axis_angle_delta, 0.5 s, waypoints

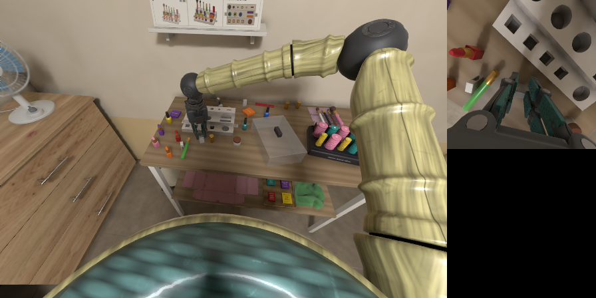R 638 215 52, 0 0 -100, 48 -87 0, 21. Camera 126 13 582, 63 11 -77, 18 -98 0

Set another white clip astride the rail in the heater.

position: 0.0 0.1 1.7; gripper: 1.2
